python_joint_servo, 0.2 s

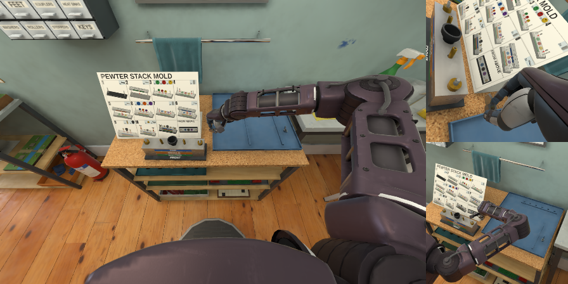R joints 95 35 -112 108 60 -41 46, 502 -19 130, 0 0 -100, 73 68 0, 4, tips 15 28 104, 14 50 105, 6 38 53, -8 36 47, -18 35 43. Torso joints 672. Base. Camera 123 -4 582, 57 -2 -82, -3 -100 0
arm.servo_j([1.661, 0.615, -1.956, 1.890, 1.055, -0.712, 0.798])
arm.gripper.move(0.004)
arm.move_thumb(0.015, 0.028, 0.104)
arm.move_index(0.014, 0.050, 0.105)
arm.move_middle(0.006, 0.038, 0.053)
arm.move_ring(-0.008, 0.036, 0.047)
arm.move_little(-0.018, 0.035, 0.043)
torso.move(0.672)
base.move(0.000, 0.000, 0.000)

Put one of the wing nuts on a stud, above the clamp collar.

arm.servo_j([1.646, 0.537, -1.936, 1.913, 1.057, -0.713, 0.782])
arm.gripper.move(0.000)
arm.move_thumb(0.016, 0.040, 0.100)
arm.move_index(0.015, 0.039, 0.101)
arm.move_ring(-0.008, 0.035, 0.048)
